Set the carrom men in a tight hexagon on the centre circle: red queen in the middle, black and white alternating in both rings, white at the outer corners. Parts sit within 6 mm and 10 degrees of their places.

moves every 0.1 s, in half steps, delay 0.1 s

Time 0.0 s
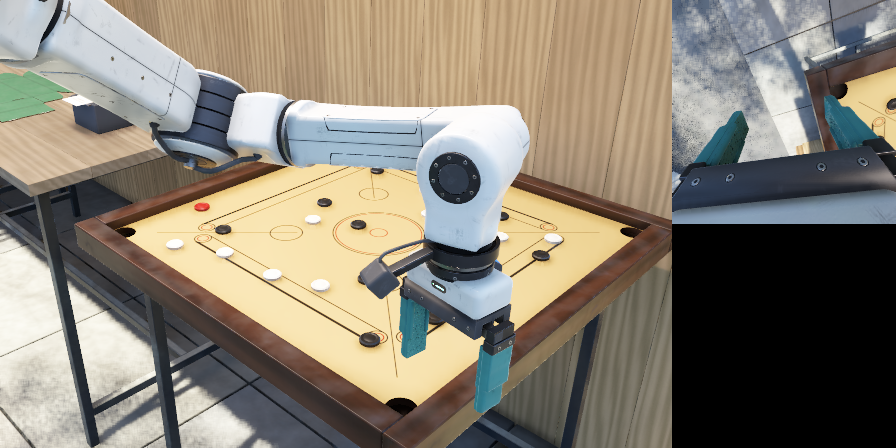C527 R535616388500600500439500579094e468563436

hold
B501501500
B504502501
B508504501
B512507502
B516509503
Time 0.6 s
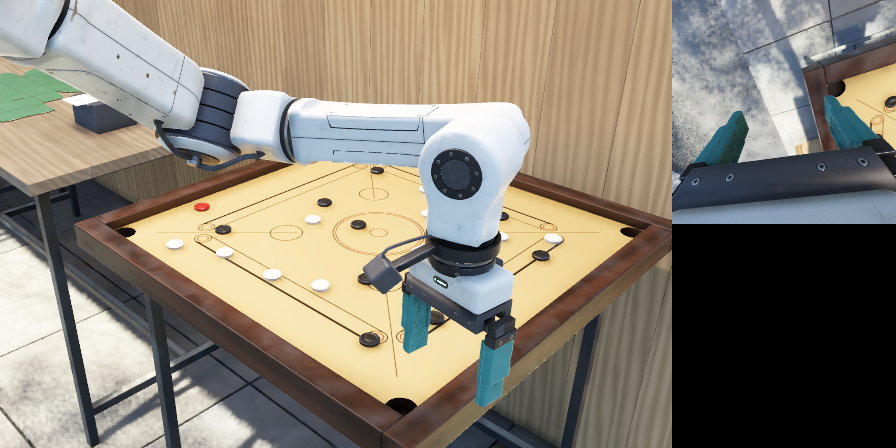C527 R536616391500600500439500579094e468563438

B519511503
B523513503
B526515504
B529517505
B532518505
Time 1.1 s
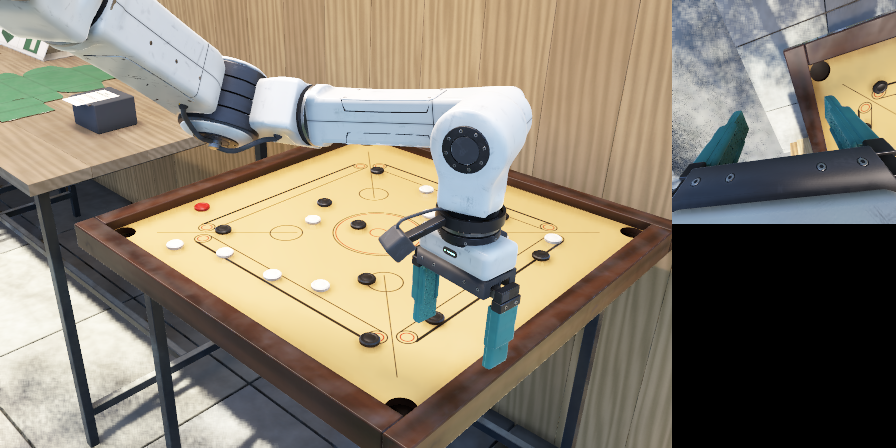C527 R541616407500600500438500578094e472563451

B534519506
R500500500 B536520506
B537522506
B538523506
B539522507
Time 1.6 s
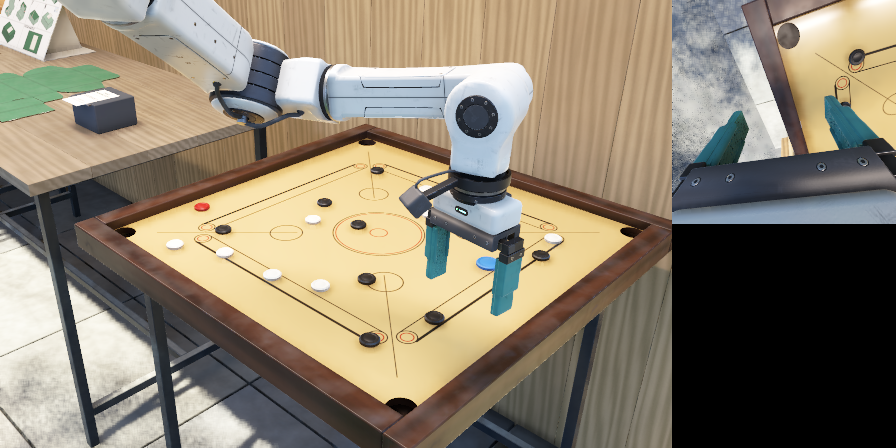C527 R547616431500600500436500577094e477563474

B540522507
B540523506
B539523506
B538522506
B537521506
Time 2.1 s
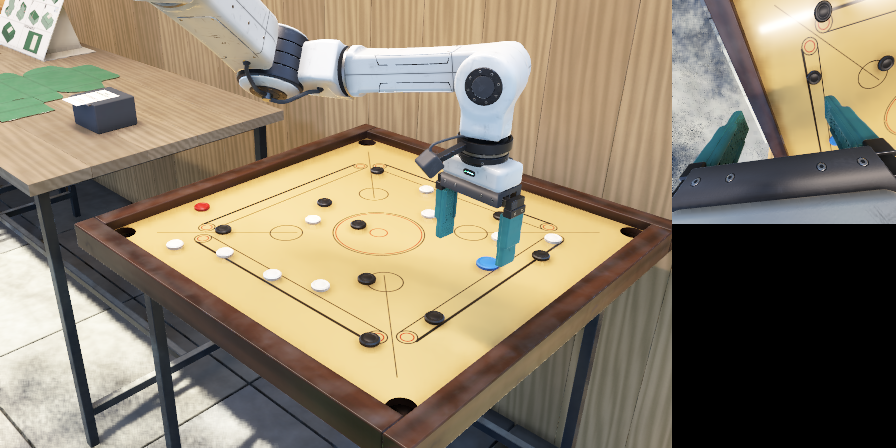C527 R554616459500600500434500575094e483563500

B536520506
B534519506
B531518505
B528516504
B525514504
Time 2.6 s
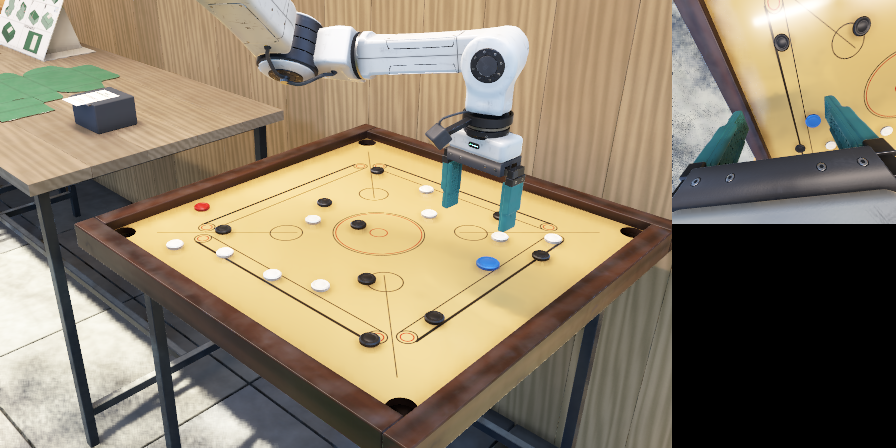C527 R559616483500600500433500574094e487563523

B522513504
B519511503
B516509502
B511506502
B507504502
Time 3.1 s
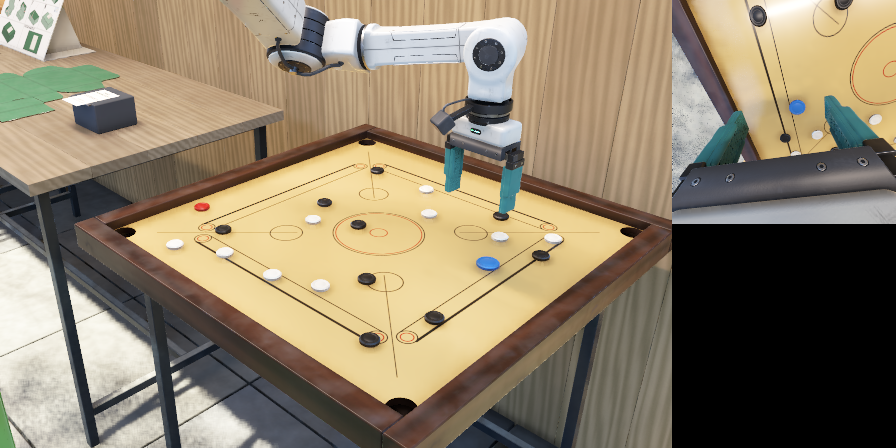C527 R562616496500600500432500573094e490563537

hold
hold
hold
hold
hold
R500502500
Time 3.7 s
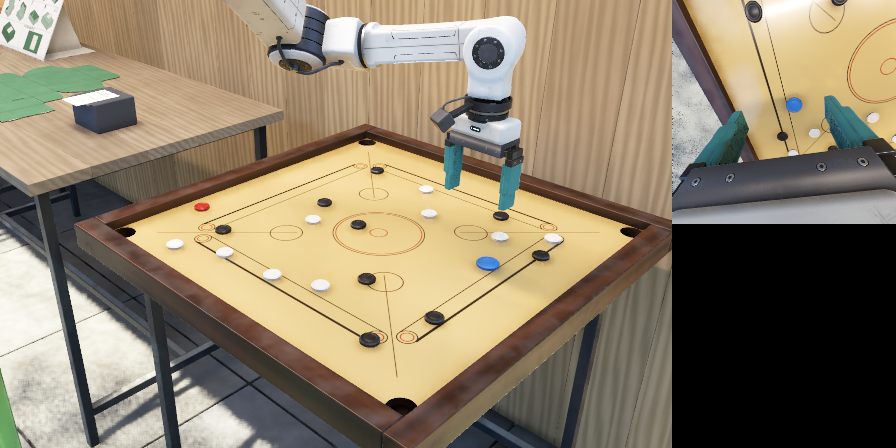C527 R562616498500600500431500573094e490563539

R500514500e500514500
R500530500e500532500
R499544498e500544500
R500552500e499548498
R500552500e498548496
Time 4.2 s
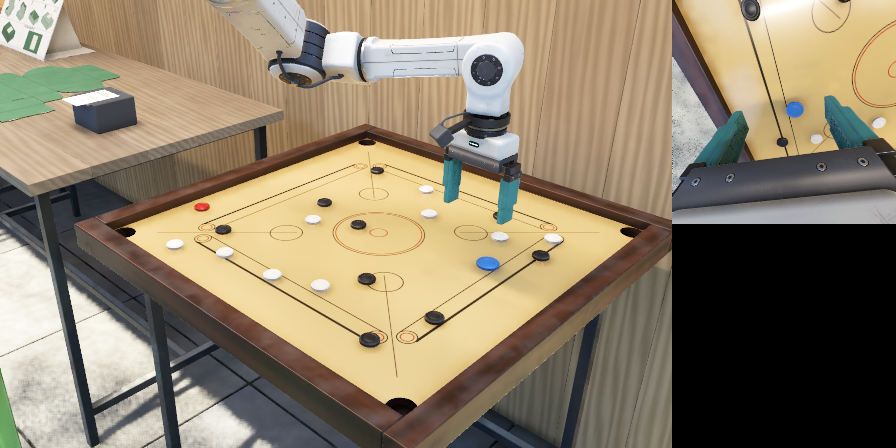C527 R562623498500600500431500573094e490569539

R500546500e499544498
R499538498e501540502
R500526500e502536504
R500510500e502520504
hold
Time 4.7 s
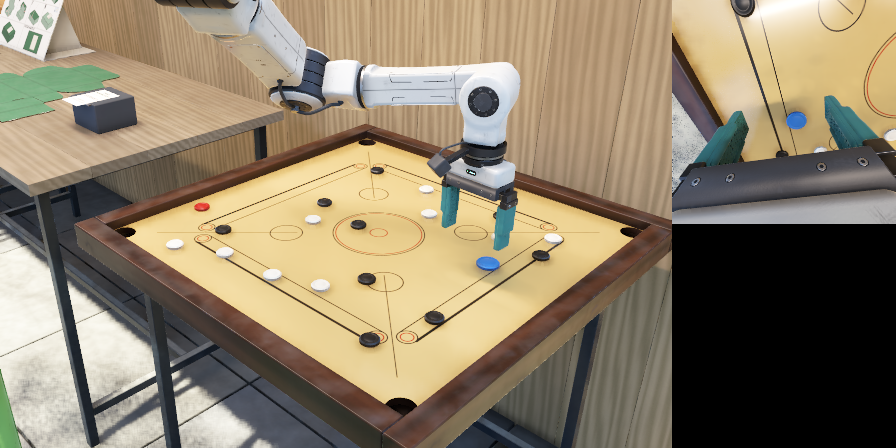C527 R562633498500600500431500573094e490580539

hold
hold
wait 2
E489501
E465503
E432506
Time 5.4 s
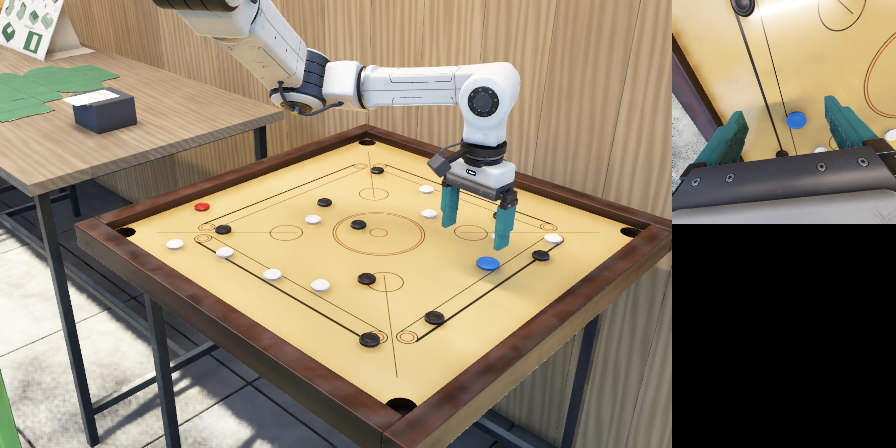C527 R562633498500600500431500573094e490581539

E399508
E375510
E364511
E367511
E384510
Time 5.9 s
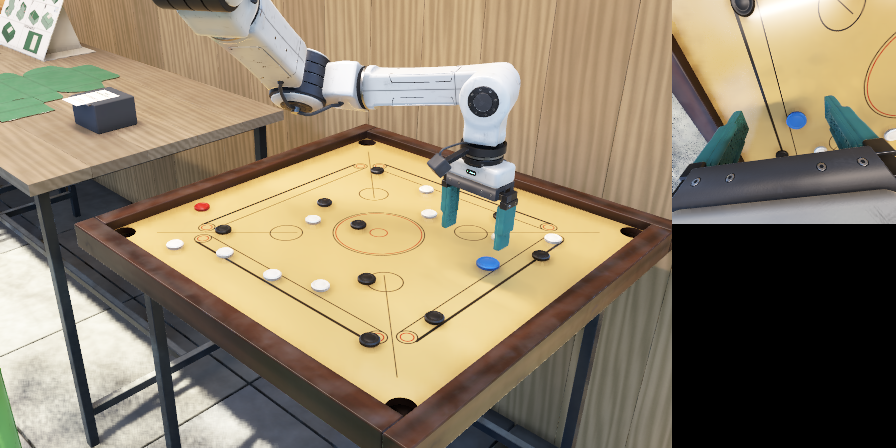C527 R562633498500600500431500573094e490581539

E413508
E449504
hold
hold
hold
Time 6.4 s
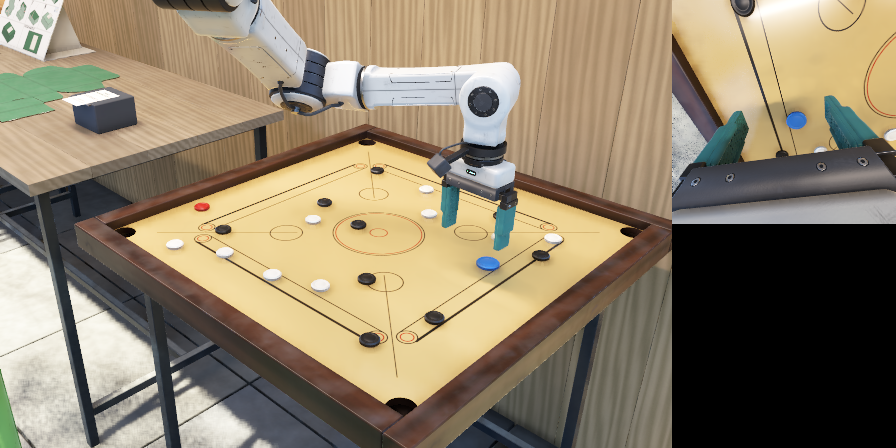C527 R562633498500600500431500573094e490581539

hold
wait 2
R500502500
R500512500e500512500
R500526500e500528500
R500536498e500538500
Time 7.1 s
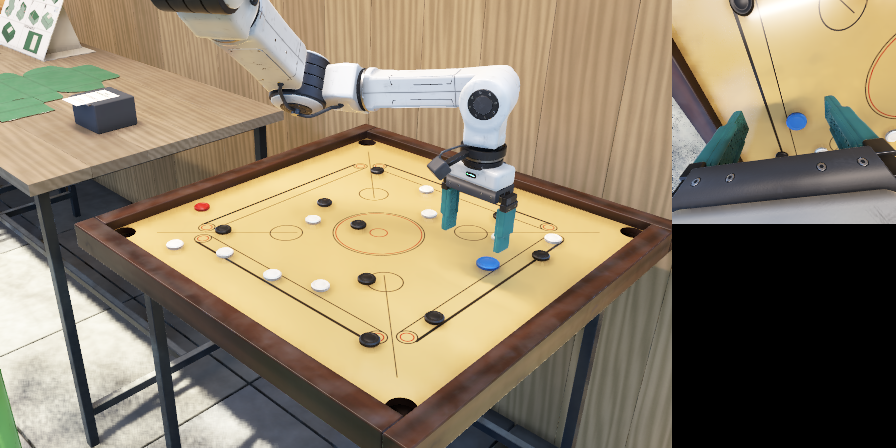C527 R562635498500600500431500573094e490581539

R500534498e500536500
R498522500e500524500
hold
R500500500
hold
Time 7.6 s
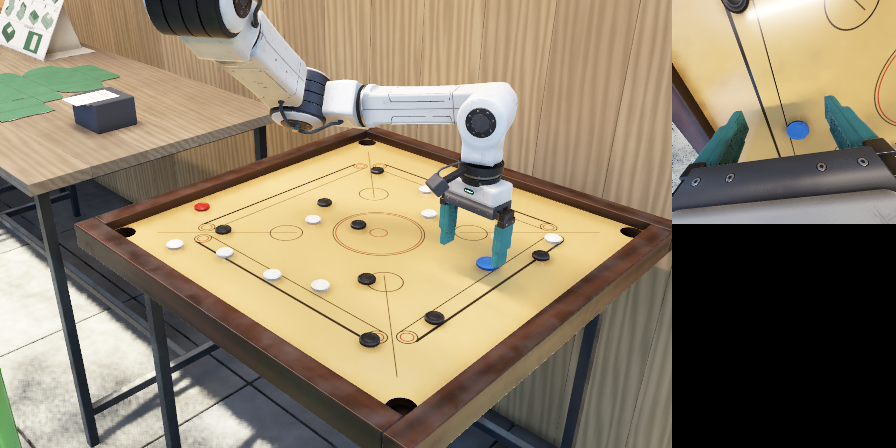C527 R562641498500600500431500573094e490589539

hold
hold
R482500509500504500460
R462500520500506500460
R436502537500508500460
R413502549500510500500e402492529
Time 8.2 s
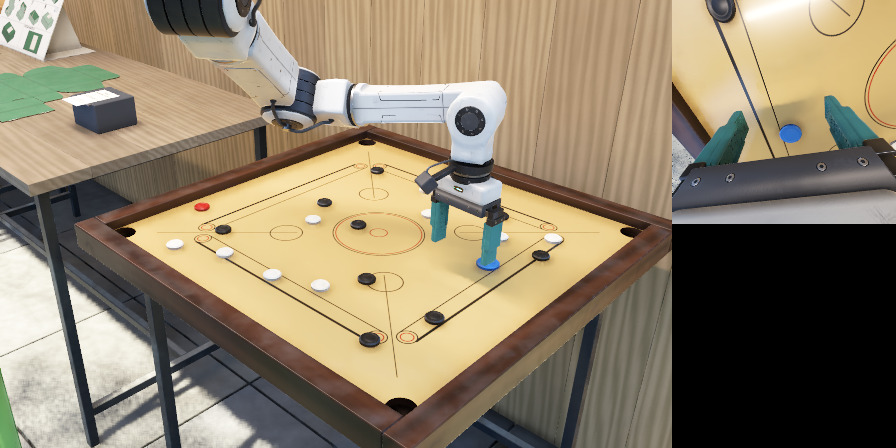C527 R556641501500600500434500575094e486589540

R400502555500510500460e386484529
R398502555500510502465e383480522
R398504555500510502500e382476514
R398504555500510502500e381472508
R398504555500510502500e382464502
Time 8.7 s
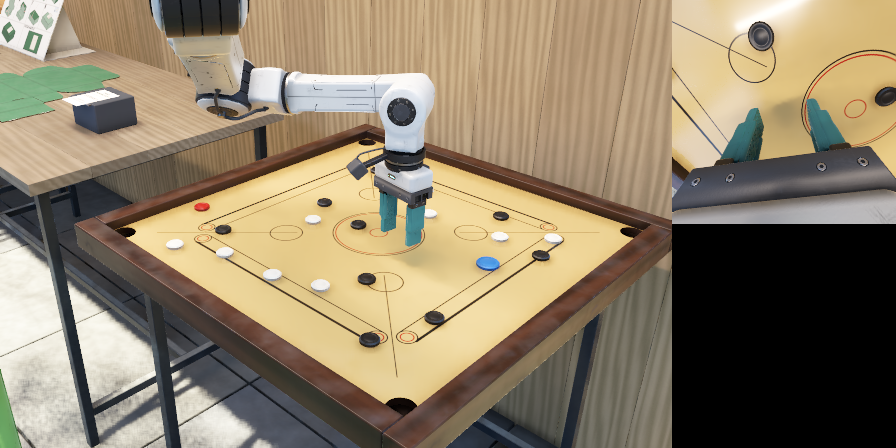C527 R531642515500600500441500581050e457585546

R400504555500510500500
R400504555500510500500
R400504555500512502500
R400504555500512502500
R400504555500510500500
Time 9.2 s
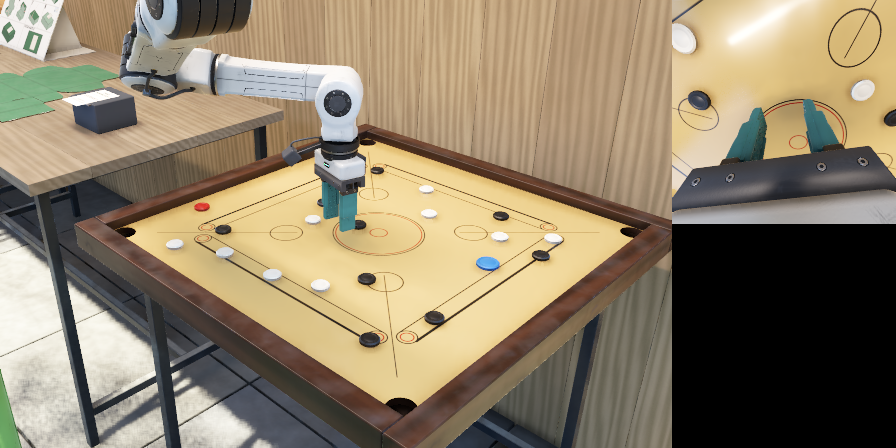C527 R504643530500600500449500586047e426574543

R400504555500510500500
R400504555500510500500
R400504555500510500500
R400506555500510500500e433448459
R400506555500510500500
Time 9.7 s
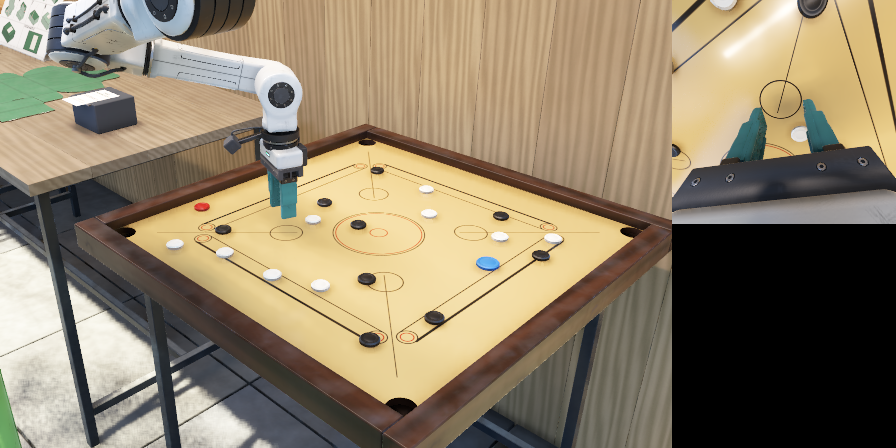C527 R478645544500600500458500591047e402561533

R400506555500510502500
R400508555500510502500
R400510555500510500500
R400510555500510500500
R405512552502510500500
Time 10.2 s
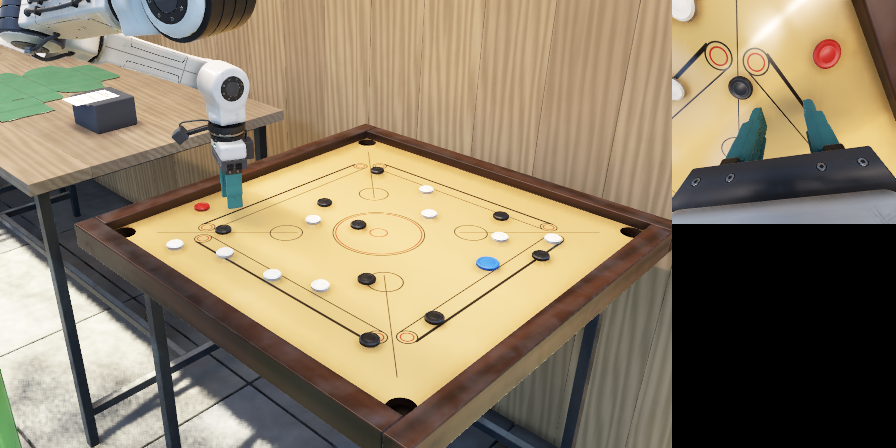C527 R451647559500600499466501594047e389552522

R425514541502510500500
R447514526500508500500e493494491
R475510514500506500500e500498500
hold
hold
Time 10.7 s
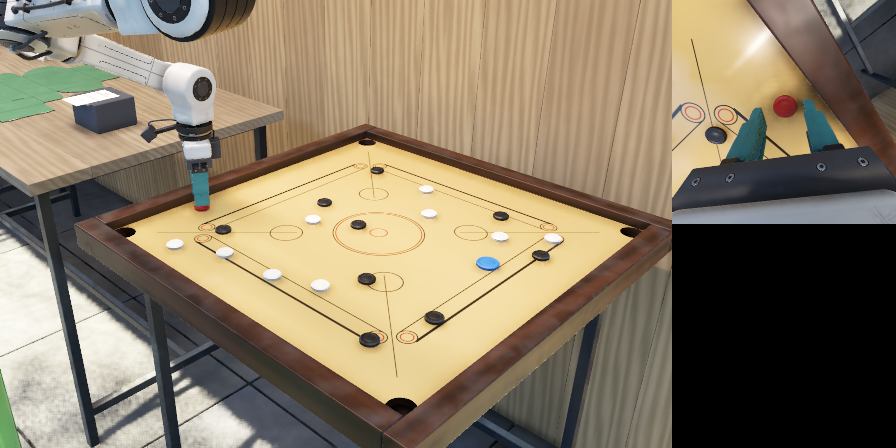C527 R437650567500600500473500596047e385550517

hold
hold
R500512500
R500524500500500500484
R502526500
R502518500
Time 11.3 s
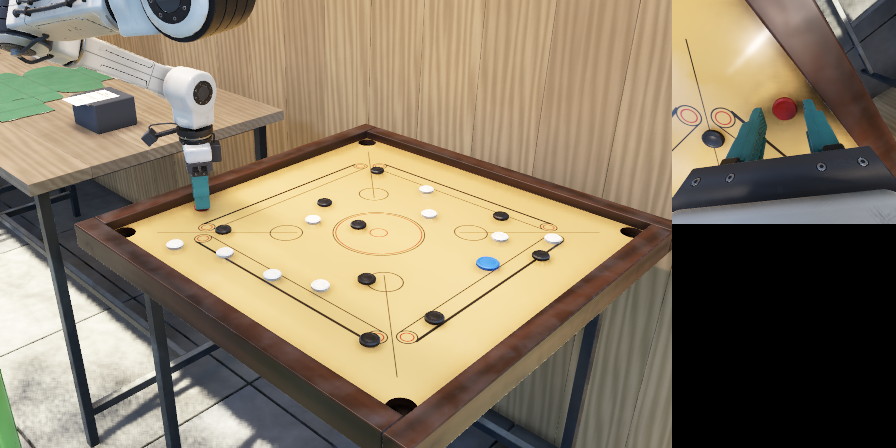C527 R437652567500600500473500596047e386552517

hold
hold
R498498500500500500494
hold
R502498498
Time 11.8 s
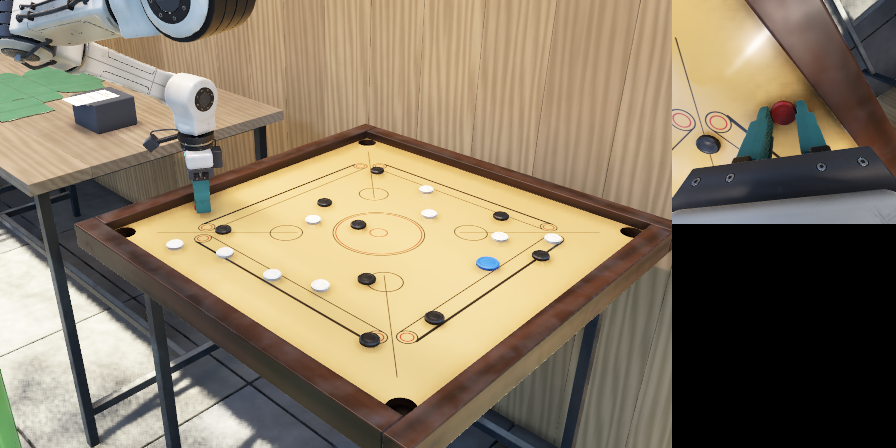C527 R437655567500600500473500596031e387554517

R513486496500504500500
R528472492500510500500
R559466485500514500500
R591470476500516500500
R608476470500516500500e538494554
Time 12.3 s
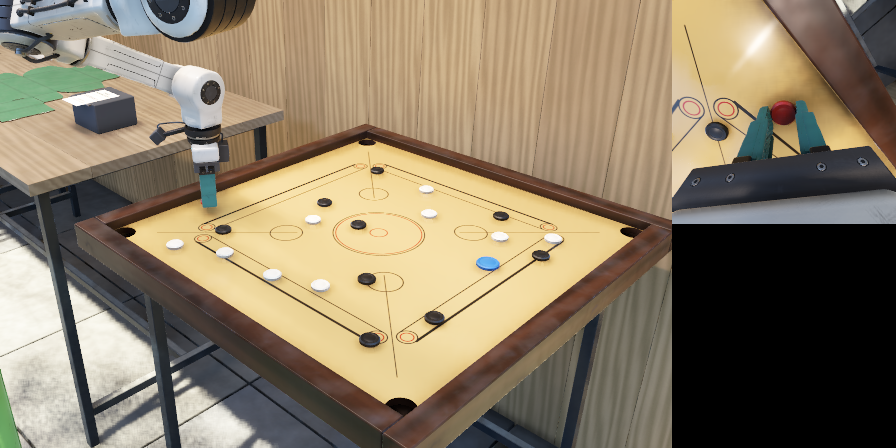C527 R443650565500600500479500598030e387551520

R610482469500518500500
R610488467500518500500
R612494469500516500500
R612496469500516500500
R610498469500516500500
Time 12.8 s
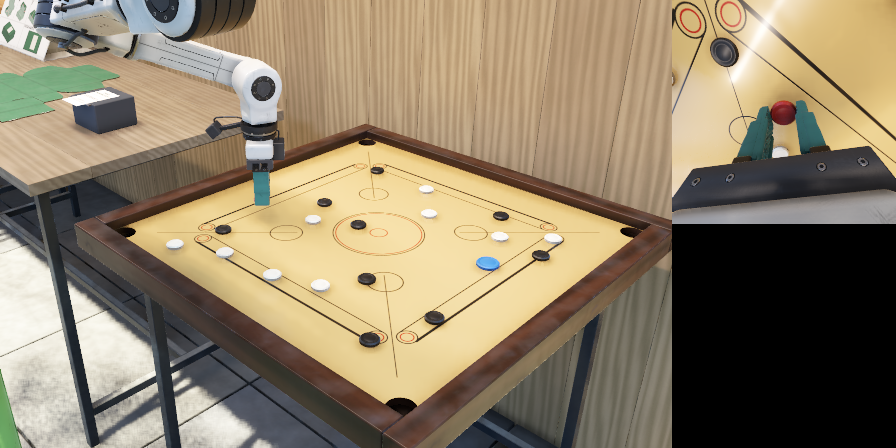C527 R472646557500600500494500600030e400553535

R610500467500518498500e584522556
R612502469500518498500
R612504469500516500500
R610506469500516500500
R610510469500516500500
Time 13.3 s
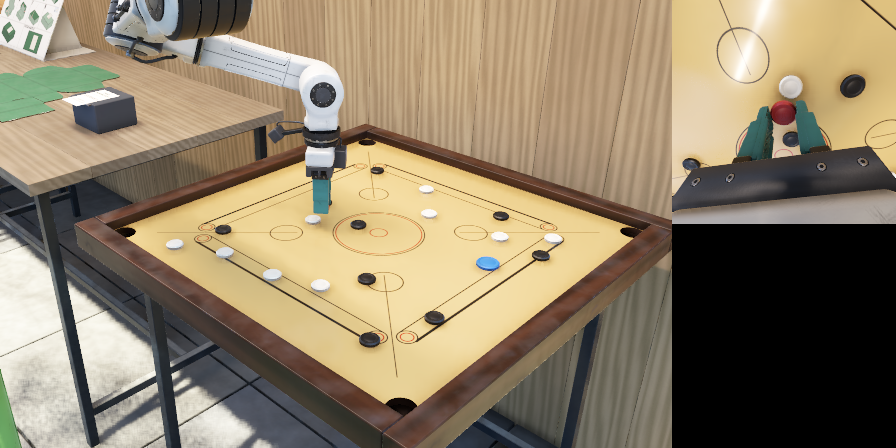C527 R501647549500600500509500600030e424560549

R604516472500516500500
R583520476500516498500
R553520484500514498500e558512507
R526512492
R508504499500502500500
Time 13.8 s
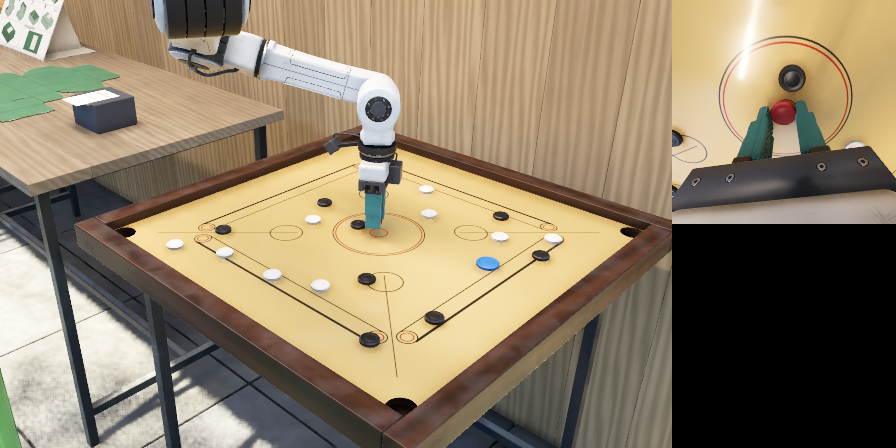C527 R525651542500600500523500597030e447566554

hold
hold
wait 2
R500510500
R500520500500500500511
R500520498
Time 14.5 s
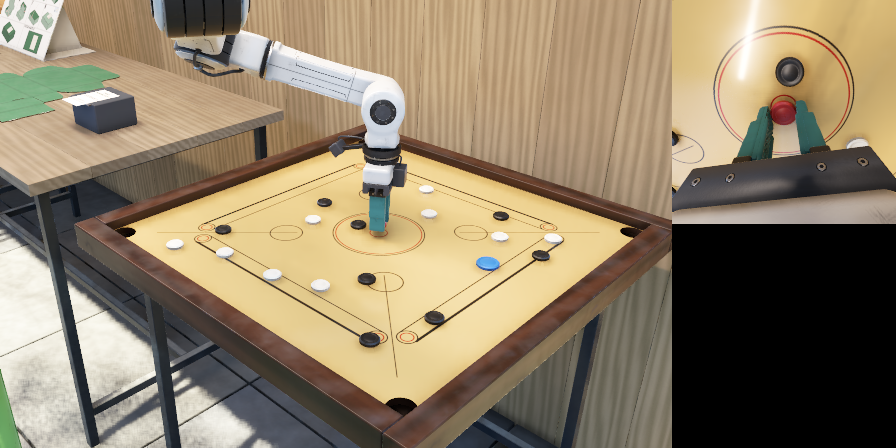C527 R526652542500600500524500597030e449567554

R500510498500500500516
hold
hold
hold
R500496500
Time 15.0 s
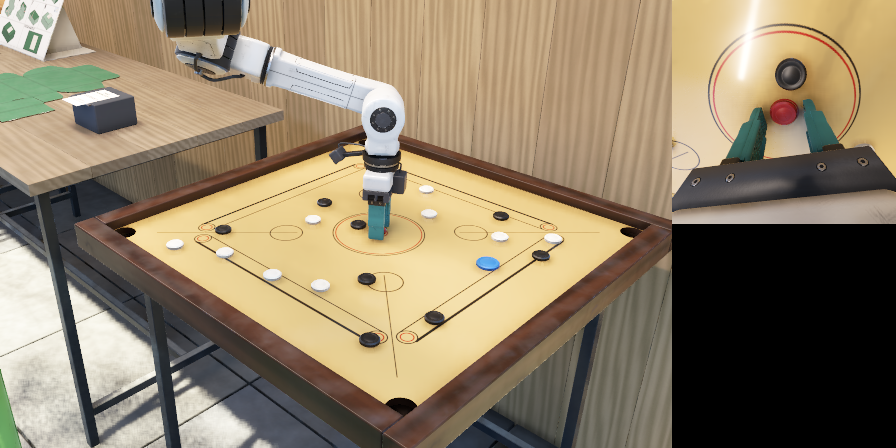C527 R526655542500600500524500597046e449568554

R500484500
R495472503
R477470515
R460478524
R453490527
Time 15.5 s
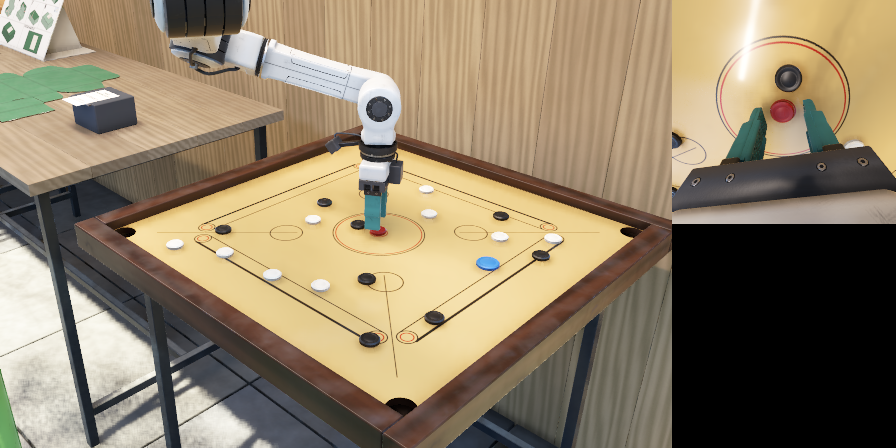C527 R523650544500600500524500597046e446566554

R460502524
R475504516
R491502507
hold
hold
hold
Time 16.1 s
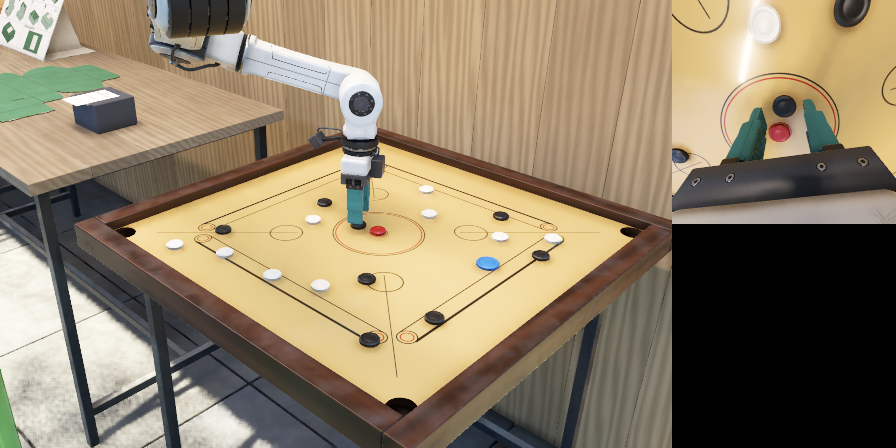C527 R516650548500600500524500597046e438564553

R502514500
R502526500500500500485
R500526498
R500518498
hold
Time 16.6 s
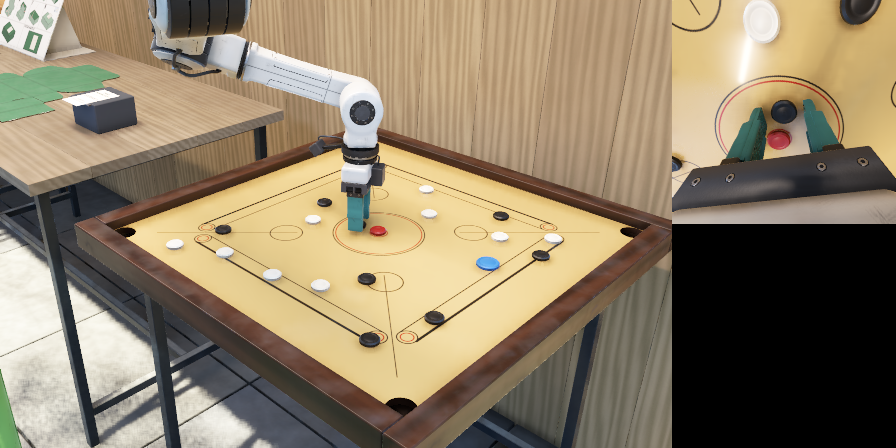C527 R516654548500600500524500597046e439566553

R500502500
hold
R500500500500500500495
hold
hold
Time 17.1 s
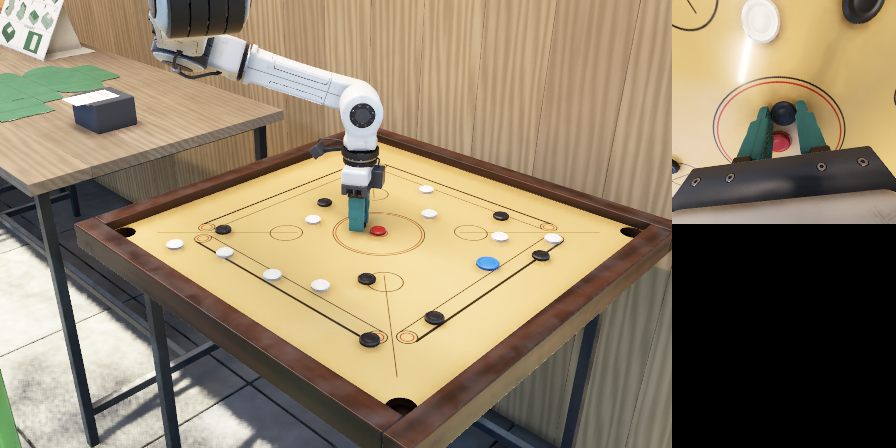C527 R516655548500600500524500597030e439567552

hold
R501494496e501492504
R501486492
R502482486
R501484480
R501488482
hold
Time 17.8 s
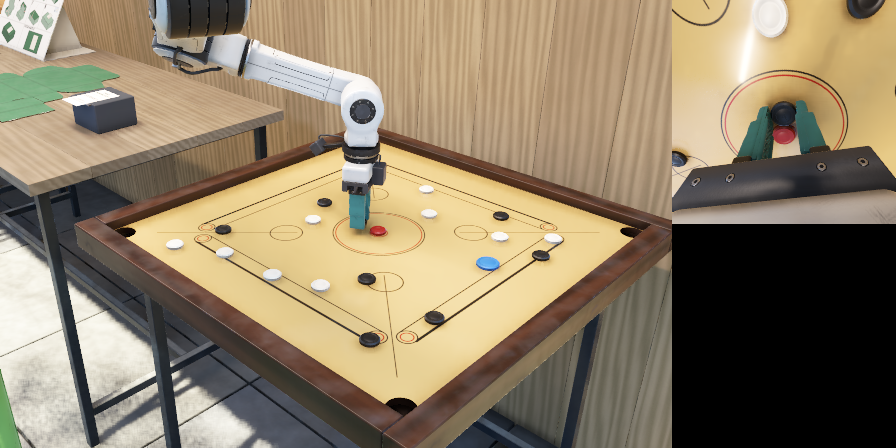C527 R517652546500600500524500597030e439565553

R500498498
hold
hold
R504512499
R507522497500500500511
R507518497
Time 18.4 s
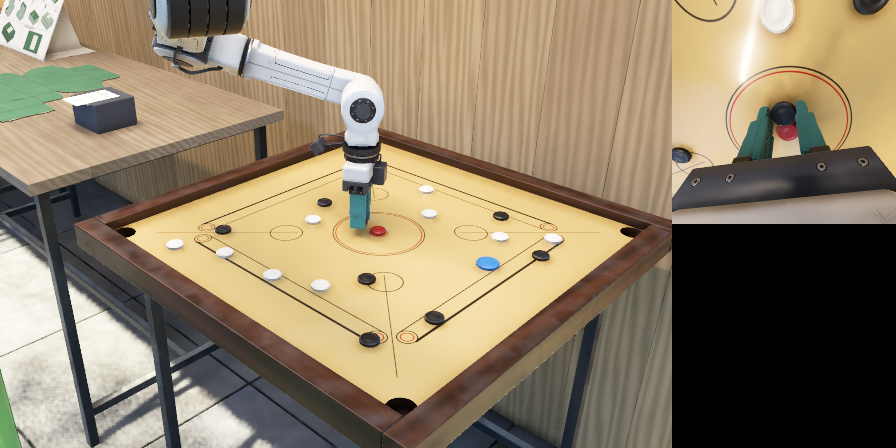C527 R517652545500600500524500597030e440565553

R504508501500500500516
hold
hold
hold
hold
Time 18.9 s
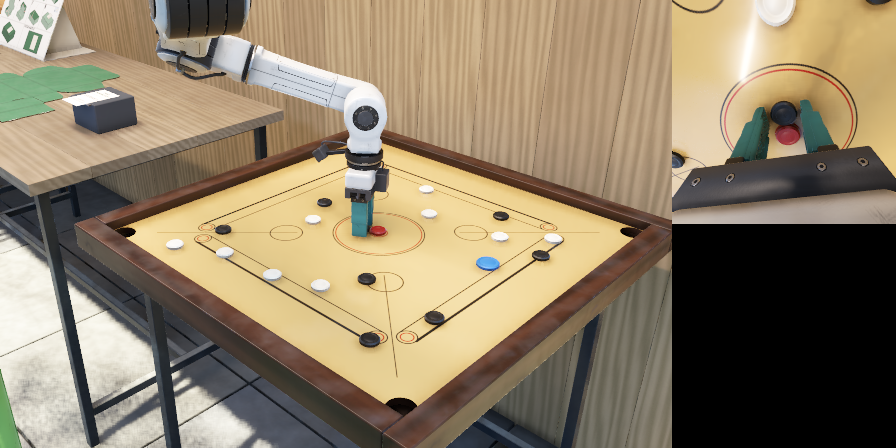C527 R518655544500600500524500597045e441567553

hold
R500498500
R498486500
R492472499
R475468492502490500500
R452474482500480500500
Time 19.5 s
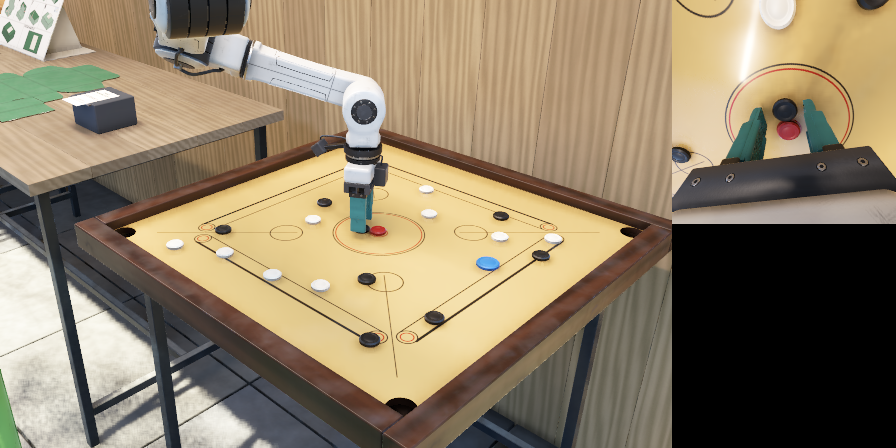C527 R517651544500600500524500597046e440566553

R428482471500472500500e426488478
R409486464500468500500
R401488460500468500500
R399492460500468500500
R399496458500466502500
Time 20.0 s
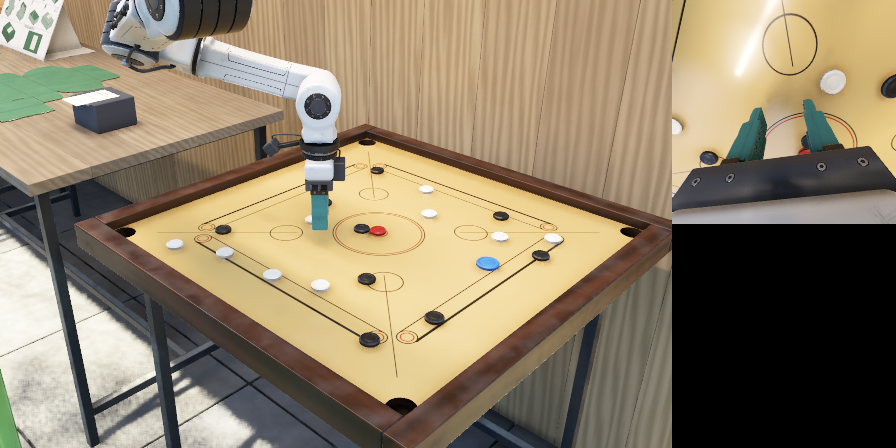C527 R495647536500600501497499600046e420562546

R399498458498466502500
R399498460498468500500
R399500460500468500500
R399506460500468502500
R405510463500468502500
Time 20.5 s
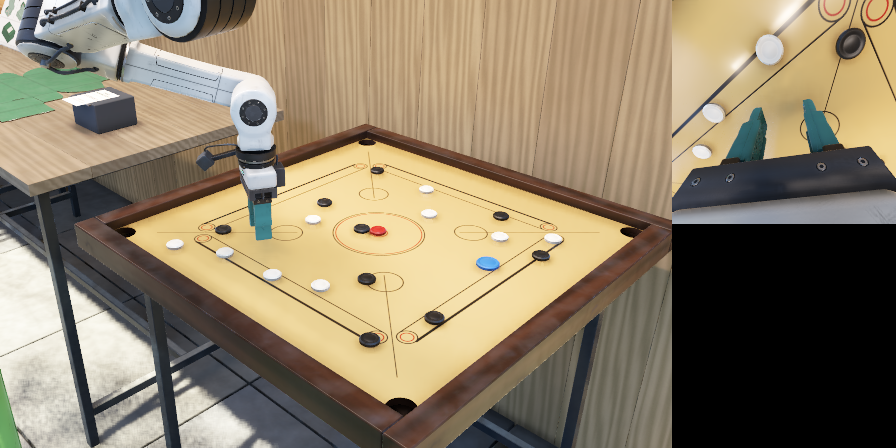C527 R469647525500600500467500595046e394558526

R424514470500470500500
R450514480500476500500
R475510490500486500500
hold
hold
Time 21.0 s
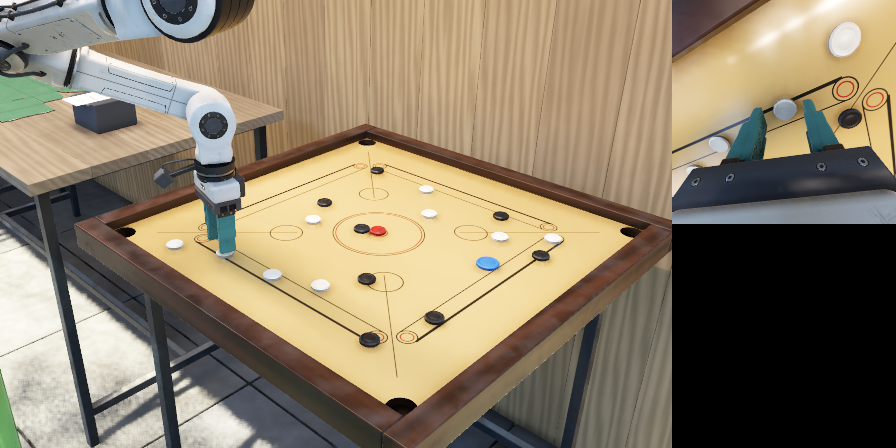C527 R454650519500600500449500586046e381554507

hold
hold
R500514500
R500526500500500500485
R500526500
R500516500
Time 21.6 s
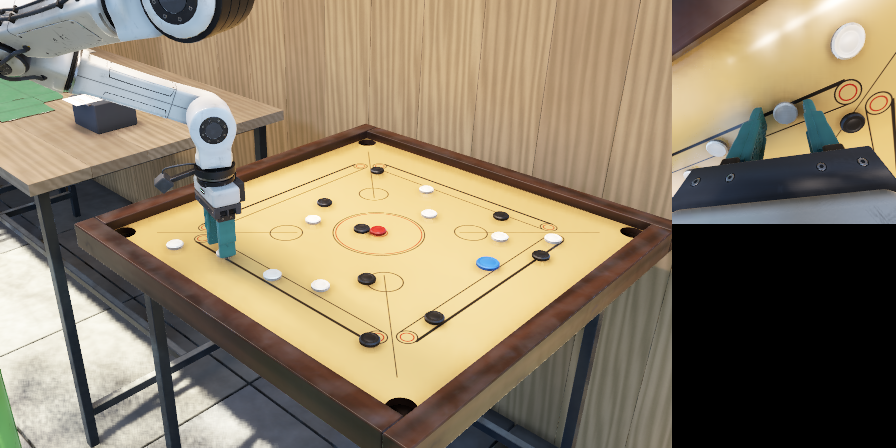C527 R454653519500600500449500586046e381556507

R500508500
hold
hold
R500500500500500500496
hold
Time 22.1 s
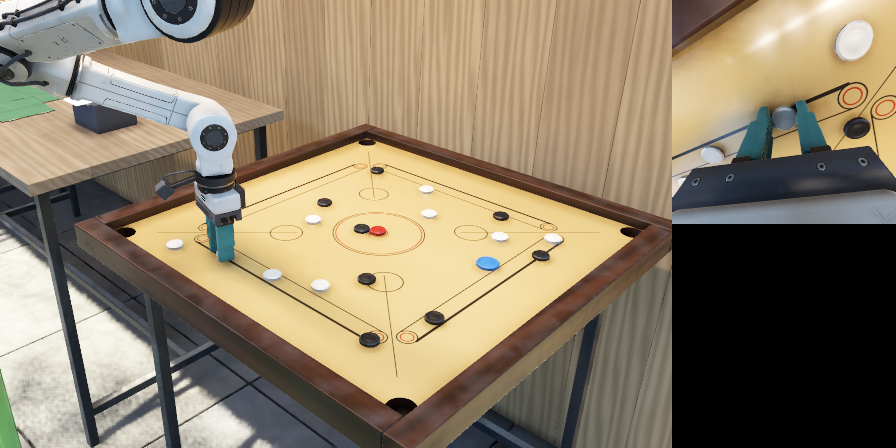C527 R454655519500600500449500586032e382558506

R502496500500498500496
R510484502500490500500
R525470506500480500500
R559464513500472500500
R590466520500468500500
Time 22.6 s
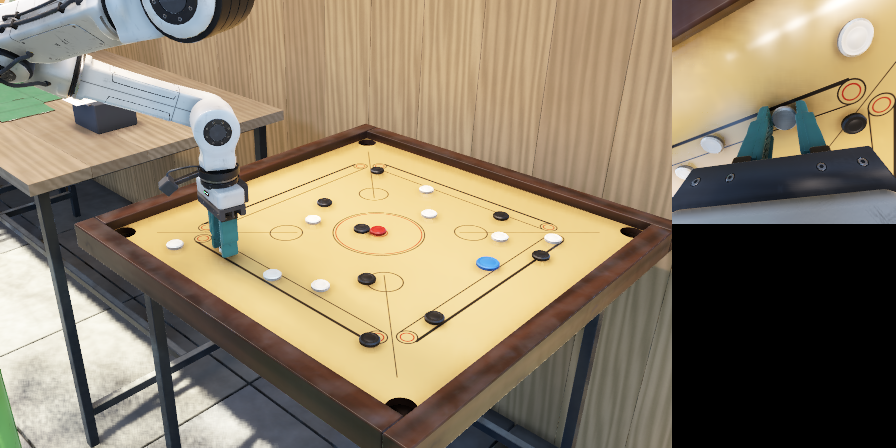C527 R457652520500600500443500582030e382559507

R608476523498468500500
R609484525500468500500
R611492525500468500500
R612496523500466500500
R614500524500466500500
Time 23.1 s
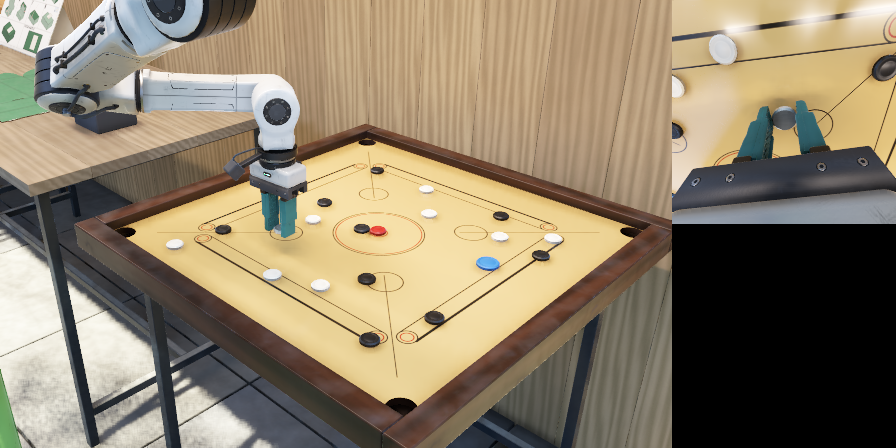C527 R483646526500600500422500562030e401578521

R611506525502468500500
R611512525502468500500
R606516523502468498500
R582522519502470498500
R553524512502476498500e550522502
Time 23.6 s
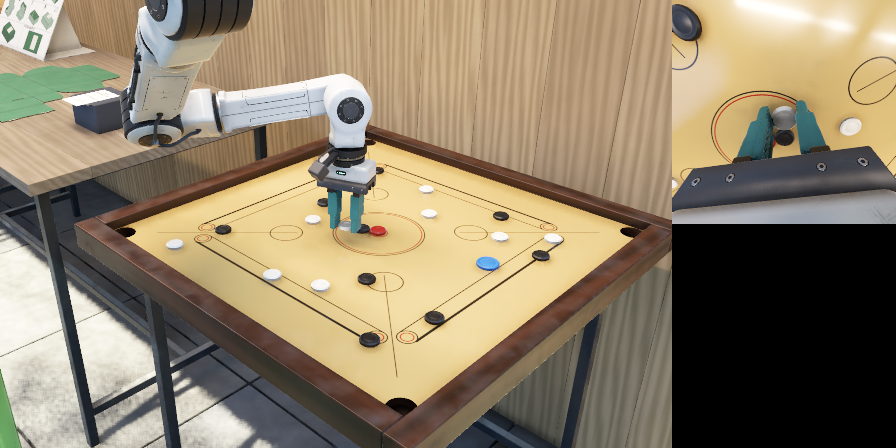C527 R510648532499600499408500538030e430594531

R523516508500486500500
hold
hold
hold
R502512502
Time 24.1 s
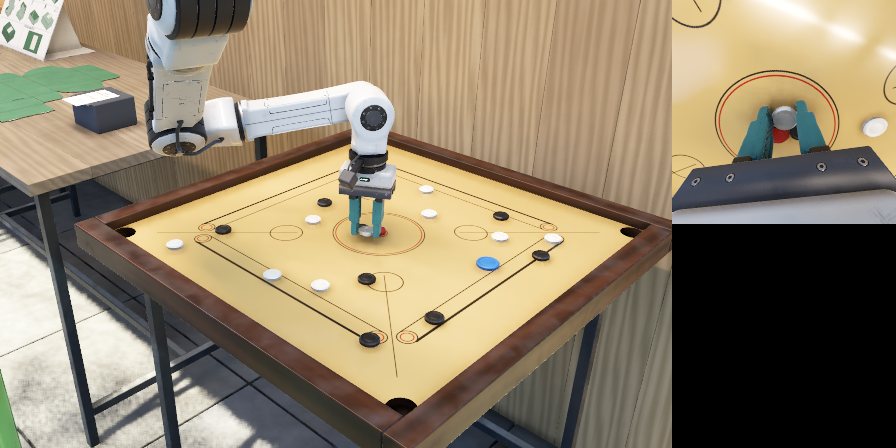C527 R519652534499600499403500524030e437597531

R503522507500500498511
R503518507
R499508504500500500516
R500502502
hold
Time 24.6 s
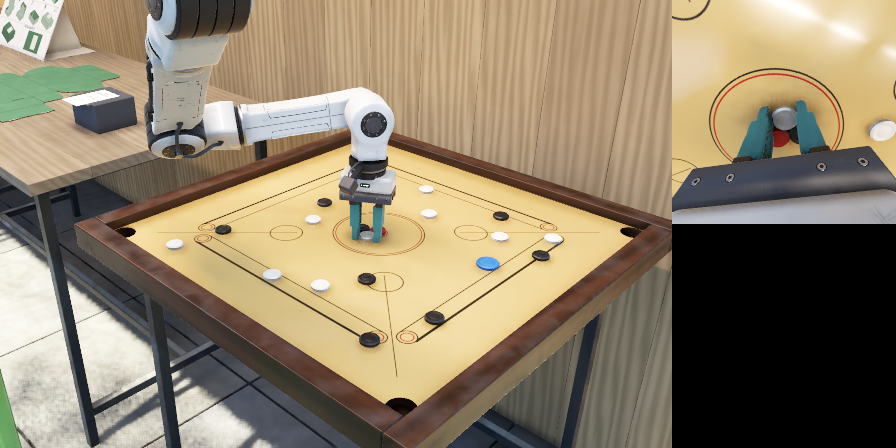C527 R520655535500600500403500524030e437598530

hold
hold
hold
R500498500
R500486498
R496472497
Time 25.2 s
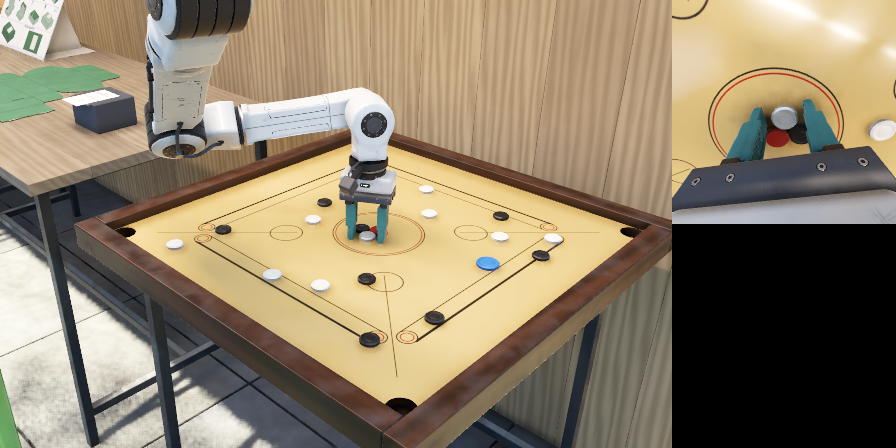C527 R520655535500600500403500525046e437598530

R482466509
R463468527
R440476547
R424484561
R417494568e431464491
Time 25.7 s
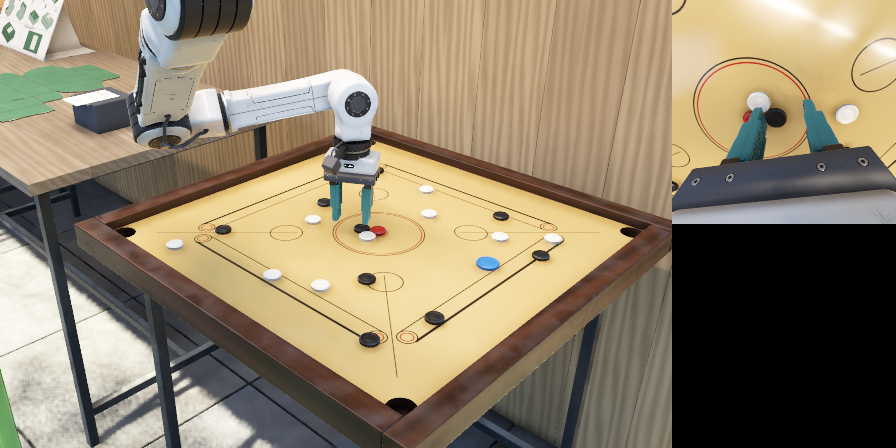C527 R510647542500600500403500525046e430594531

R421504565e437468488
R438514549
R461518530
R481514515
R495504505502500500500
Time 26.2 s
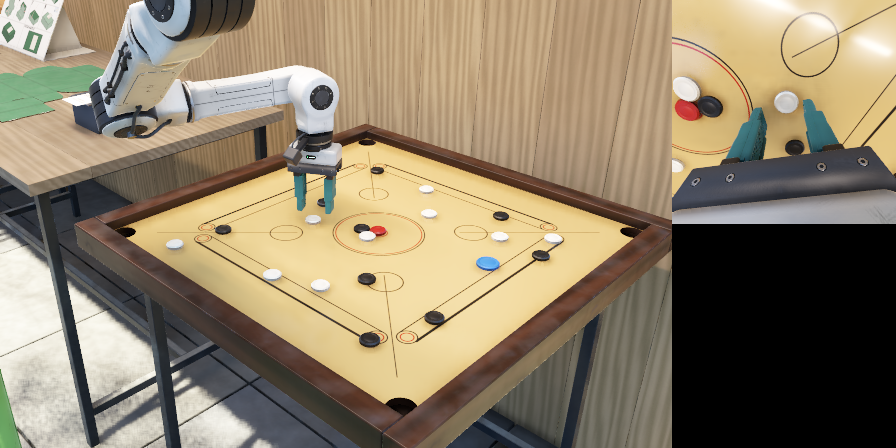C527 R495650555500600499403500525046e417588527

R500500500
hold
hold
R500512498
R500526498500500500485
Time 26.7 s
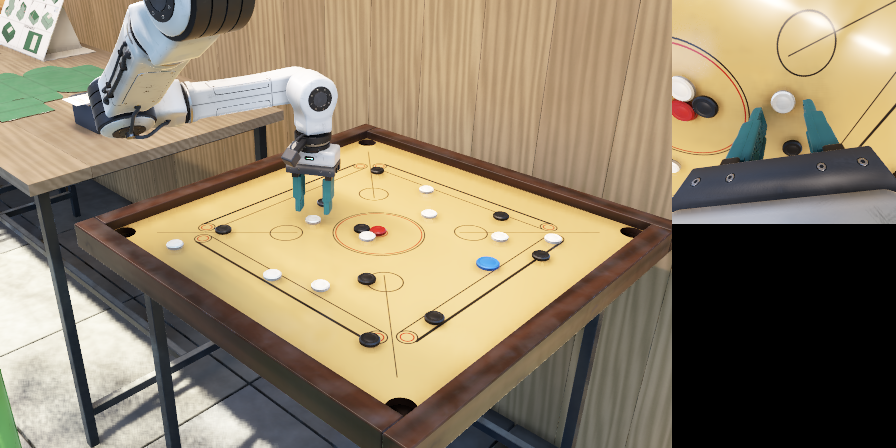C527 R494650555500600500403500525046e416588527

R500526500
R500516500
R500506500
R500502500
hold
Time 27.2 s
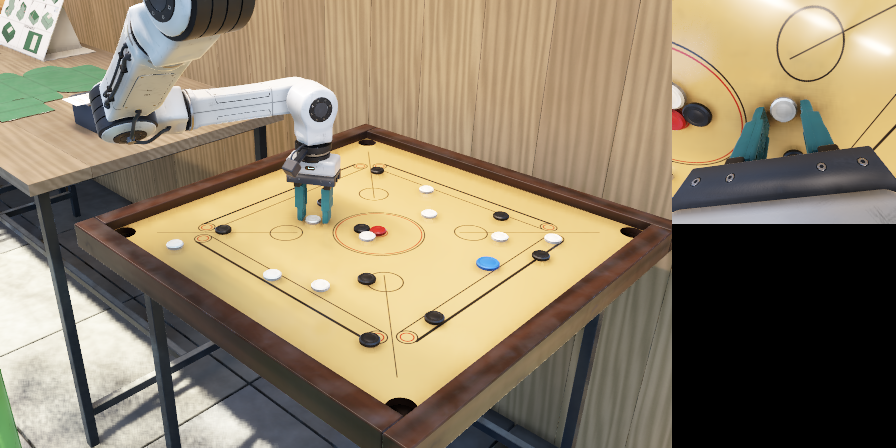C527 R494655555500600500403500525036e417590526

R500500500500500500496
hold
R500500500500500500496
hold
R502492500
R506478499
R523466497
